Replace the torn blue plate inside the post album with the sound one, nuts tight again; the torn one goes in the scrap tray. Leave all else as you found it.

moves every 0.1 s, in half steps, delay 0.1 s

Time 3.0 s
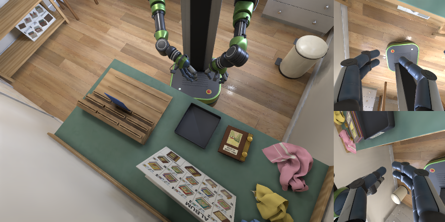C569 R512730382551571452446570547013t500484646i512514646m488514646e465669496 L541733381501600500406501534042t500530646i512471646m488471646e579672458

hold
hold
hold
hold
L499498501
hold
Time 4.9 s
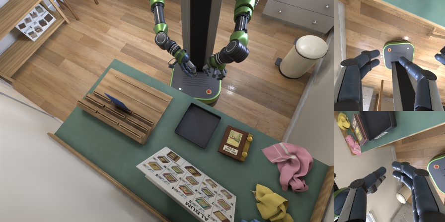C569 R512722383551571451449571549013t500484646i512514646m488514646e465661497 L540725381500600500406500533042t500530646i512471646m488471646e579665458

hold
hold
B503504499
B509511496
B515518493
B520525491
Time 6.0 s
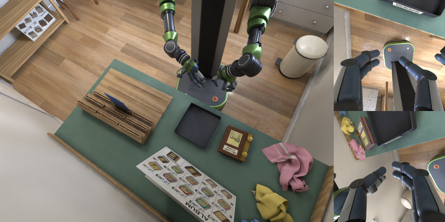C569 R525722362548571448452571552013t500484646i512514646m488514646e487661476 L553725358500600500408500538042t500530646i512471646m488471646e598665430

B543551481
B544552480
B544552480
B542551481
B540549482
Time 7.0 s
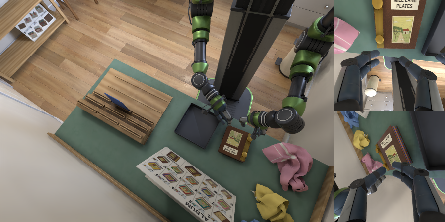C569 R551722310541571443459571558013t500484646i512514646m488514646e527661430 L578725302500600501413499550042t500530646i512471646m488471646e631665370

B513516494
B507509497
hold
hold
hold
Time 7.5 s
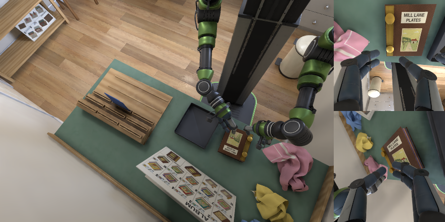C569 R553722304540571442460571559013t500484646i512514646m488514646e530661426 L580725296500600501414499551042t500530646i512471646m488471646e634665364

hold
hold
hold
hold
hold
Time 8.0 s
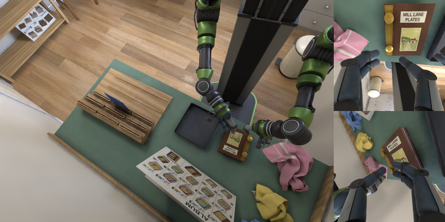C569 R553722304540571442460571559013t500484646i512514646m488514646e530661426 L580725296500600501414499551042t500530646i512471646m488471646e634665364

hold
R503512494499500499500 L500508503499510499500
R508526485499498496500 L500520500499524499500
R512532478 L500536500499540499500
R514528477499498496500 L499544501499552499500
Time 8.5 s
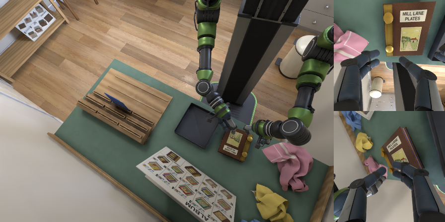C569 R554725302542570442461572558013t500484646i512514646m488514646e529662422 L580727296500600500420501561042t500530646i512471646m488471646e633665362

R517530477499498499500 L498544504500552500500
R518536475 L497536506501544501500
R524544470500500503500 L498530507501530501500
R526550466500502506500 L498526504500518500500
R521550473 L500528503500508500500
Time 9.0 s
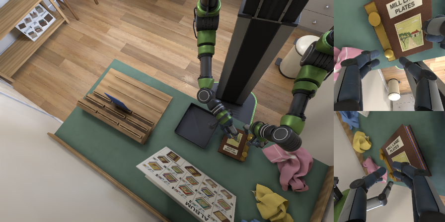C569 R557732297542569442461572557013t500484646i512514646m488514646e528664413 L579735297500600500440500580042t500530646i512471646m488471646e630665357

R514544485 L501530501
R504528496501500501500 L501524501
hold
R500504503
hold
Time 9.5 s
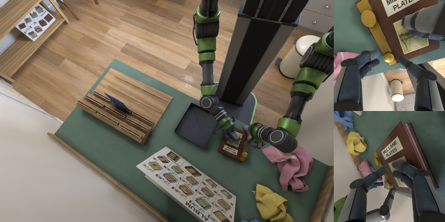C569 R559739294541570442460571558013t500484646i512514646m488514646e527664408 L579740297500600500442500581042t500530646i512471646m488471646e630665356

hold
hold
R501502501
R501508501
R501512504
R501514504
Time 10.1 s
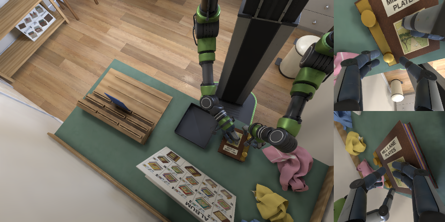C569 R559740294541571442460571558012t500484646i512514646m488514646e527664408 L579740297500600500442500581042t500530646i512471646m488471646e630665356

R501518504
R501522504i500503501m500503501
R503524503i500505502m500505502
R503524503i500507503m500507503
Ri500510503m500510503
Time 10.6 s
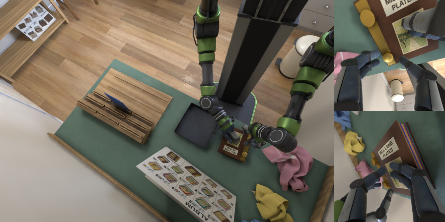C569 R559741295540571442459571558006t500484646i512508644m488507644e527664407 L579740297500600500442500581042t500530646i512471646m488471646e630665356

R503524500i500512504m500512504
Ri500514504m500515504
Ri500516505m500516505
Ri500518505m500518505
Ri500519505m500520505
Ri500520505m500521505
R504524502i500521505m500522505
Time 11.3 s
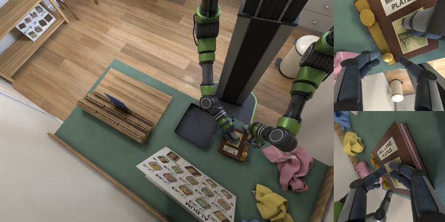C569 R559741294540571442459570558007t500484646i512508645m488508645e527664407 L579740297500600500441500581042t500530646i512471646m488471646e630665356

R504526502i500522505m500522505 Lt500495500i500504500m500504500
Ri500522505m500523505 L502508496i500505500m500505500
Ri500522504m500523505 L502514496t500495500
Ri500522504m500523505 Lt500495500i500505500m500505500
Ri500523504m500524505 Lt500495500i500504500m500504500
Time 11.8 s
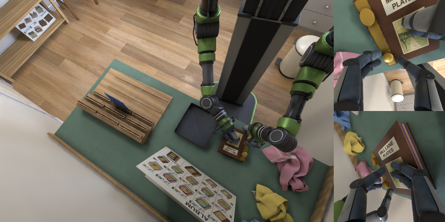C569 R559741294540571442459570558010t500484646i512511646m488511646e527664407 L580741297500600500441500581033t500525646i512475646m488475646e630665356

L502502496t500495500i500505500m500505500
R501528504i500523504m500523504 Lt500495500i500504500m500504500
Rm500523504 Lt500495500i500504500m500504500
R501528504i500523504m500524504 Lt500495500i500504500m500504500
Lt500500499i500504500m500504500
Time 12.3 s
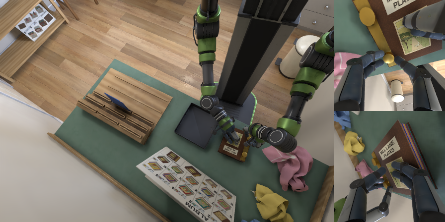C569 R559741294540571442459570558012t500484646i512513647m488513647e527664407 L580741297500600500441500581020t500519646i512482646m488482646e630665356

Lt500500499i500505500m500504500
Ri500522503 Lt500498499i500501500m500499500
R501528507 Lt500489497i500506498m500505498
Lt500480492i500512495m500512495
L499500499500498500500t500475488i500517492m500517493
L499500496500484500500
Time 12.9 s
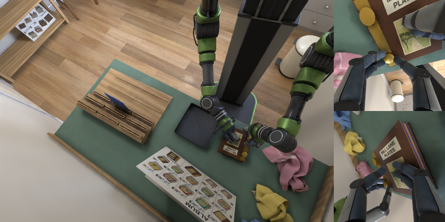C569 R560740294540571442459570558013t500484646i512515647m488515647e527664407 L580741297500600500441500581015t500516645i512484646m488485646e630665356

L499500496500470500500t500478490i500517493
L499500496500458500500
Ri500520503m500521503 L499500496500454500500
L499500496500452500500
L499500496501450501500
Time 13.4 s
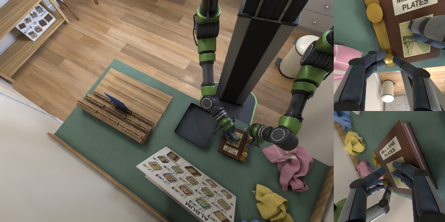C569 R560740294540571442459570558013t500484646i512515647m488515647e527664407 L579741297500600500425500566014t500516645i512484646m488485646e631665359

L499500496500450500500
L499500496500450500500
Ri500519503m500520503 L499500496499450501500
L499500496499450501500
L500500497499452501500
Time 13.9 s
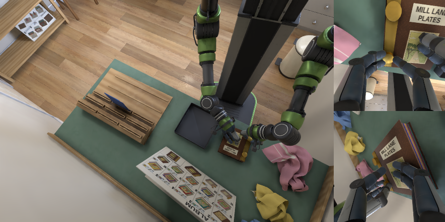C569 R560740294540571442459570558013t500484646i512515647m488515647e527664407 L579741297500600500405500532014t500516645i512484646m488485646e634665365

L499500496500454500500
L500500497500468500500
L500500497500482500500
Ri500518503 L500500497
Rm500519503
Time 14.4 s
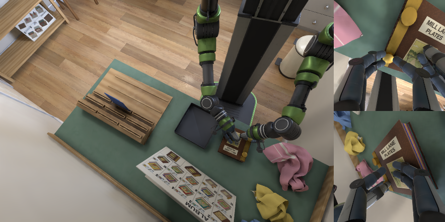C569 R560740294540571442459570558013t500484646i512515647m488515647e527664407 L579741296500600500401500511014t500516645i512484646m488485646e636664368

Rm500519502
hold
Lt500489496i500509497m500509497
Lt500500499i500501500m500501500
Lt500501500i500499500m500499500
Ri500517502 Lt500502500i500497500m500497500
Lt500503500i500496500m500496500
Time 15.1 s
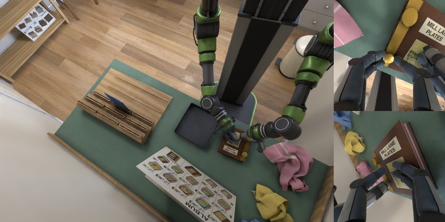C569 R560740294540571442459570558013t500484646i512515647m488514646e527664407 L579741296500600500401500511019t500518645i512482647m488483646e636664368

Lt500508500i500492500m500492500
Lt500511500i500490500m500489500
Rm500520504
Lm500495500
Ri500518504
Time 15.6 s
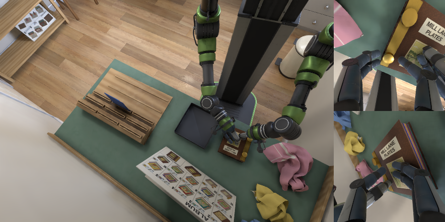C569 R560740294540571442459570558013t500484646i512514646m488514646e527664407 L579741296500600500401500511041t500530645i512471647m488471646e636664368

Rm500520504 L500502497500502500500
L500502497500506500500
L500500497500516500500
L500500500500528500500
L500500500500538500500
L501500499500544500500
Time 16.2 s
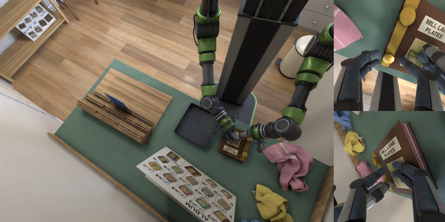C569 R560740294540571442459570558013t500484646i512515647m488514647e527664407 L580741296500600500402500521042t500530645i512471647m488471646e635664366

L500500497501546501500
L500502497503544500500
L505500490501534499500
L511498476
L515498465
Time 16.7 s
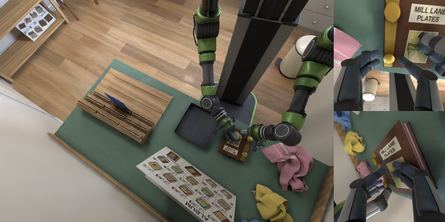C569 R560740294540571442459570558013t500484646i512515647m488515647e527664407 L580741296500600500413500549042t500530645i512471647m488471646e632665361

L516498458
L520500460
Ri500517504 L527502467
L534502478t500498500
Rm500519504 L541502492t500497500
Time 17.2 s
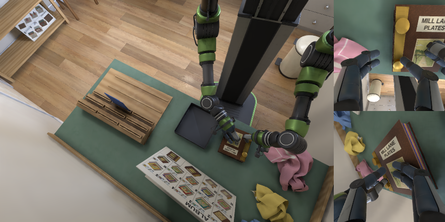C569 R560740294540571442459570558013t500484646i512515647m488514647e527664407 L585741288500600500414500550044t500533645i512471647m488471646e630665357

Ri500516503 L542502508
L537502526t500497500
Rm500519503 L525502540t500498501
L506502543t500500501
L490502539t500501501
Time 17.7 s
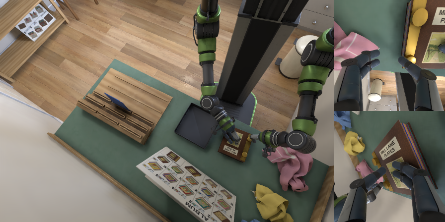C569 R560740294540571442459570558013t500484646i512514647m488514647e527664407 L591741292500600500413500550039t500528645i512471647m488471646e632665363

L476502533t500502500
L466502520t500504500
Ri500516502 L462500502t500506501
L461500484t500507501
L465500467t500507501
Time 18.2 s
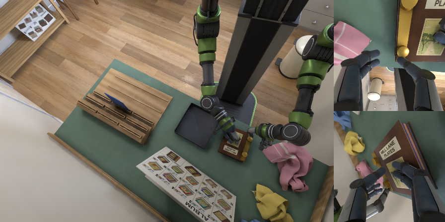C569 R560740294540571442459570558012t500484646i512514647m488514647e527664407 L587741297501600500414500551040t500528645i512471647m488471646e633665364

Ri500517503 L473500455
R500528506 L487500453
Rm500520503 L502500458t500496499
L517502465t500495499
Ri500518503 L531500478t500494499
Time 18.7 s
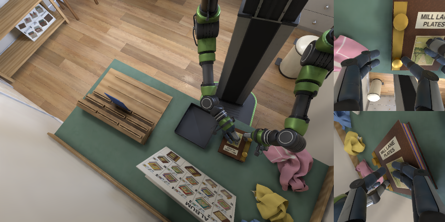C569 R560740294540571442459570558012t500484646i512513647m488514647e527664407 L583741290500600500414500550047t500536646i512471647m488471646e630665357

L540502491t500494499
Rm500520503 L542502508t500494499
L537502526t500495499
L524502538
Ri500519503m500521503 L508502541
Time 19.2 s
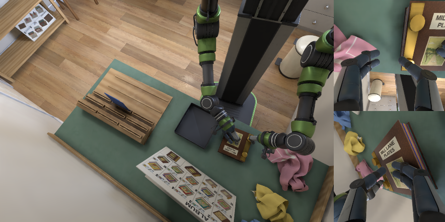C569 R560740294540571442459570558012t500484646i512513646m488513647e527664407 L590741290500600500413500550039t500527645i512471647m488471646e632665361

L490502539t500501501
R498530507 L477502531t500502501
L468500518t500504501
L462500502t500506501
L460500485t500507501
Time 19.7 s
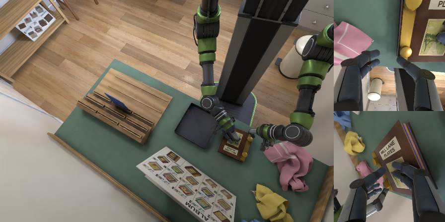C569 R560740294540571442459570558012t500484646i512514646m488514647e527664407 L588741297501600500414500550038t500526645i512471647m488471646e634665365

L463500468t500507501
L473500455t500504501
L486500451
Ri500519504m500522503 L502500455t500497500
Ri500520504 L519502464t500495500
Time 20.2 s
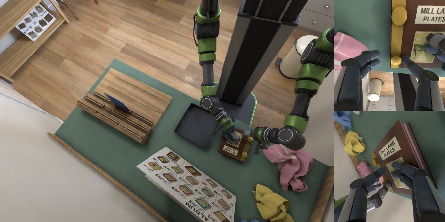C569 R560740294540571442459570558012t500484646i512514646m488513646e527664407 L583741291500600500414500550047t500536646i512471647m488471646e631665358

L524500476t500495499
Lt500494499
L509502495t500495499
Lt500495499
Rm500522504
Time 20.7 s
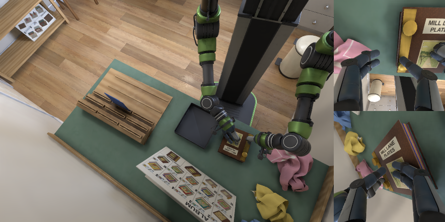C569 R560740294540571442459570558012t500484646i512514647m488514646e527664407 L586741287500600500413500550041t500529645i512471647m488471646e630665357

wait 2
Rm500522504 Lt500501500
hold
Lt500502501
Rm500522503 L497502497
Lt500502501
R498528507 Lt500502500
Lt500502500
Lt500502500
